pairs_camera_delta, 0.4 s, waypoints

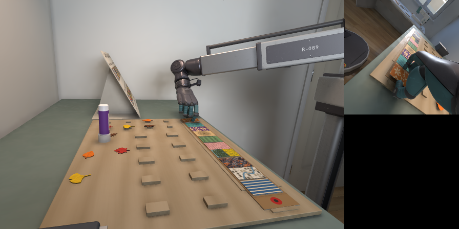R 71 27 806, -4 97 22, 28 23 -93, 16, tips 17 22 105, 17 73 105, 7 33 76, -8 29 69, -17 30 61. Base. Camera 1100, 5 -97 -26

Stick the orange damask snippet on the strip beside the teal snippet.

position x=-1 y=+1 z=-1 rotation rx=+0.1 ry=+0.0 rz=+0.0 grip=-2 thumb thumb_x=-1 thumb_y=+1 thumb_z=+0 index index_x=+0 index_y=-1 index_z=+0 middle middle_x=+0 middle_y=+0 middle_z=+0 little little_x=+1 little_y=+0 little_z=+1 | base forward=+0 left=+0 turn_left=+0.0
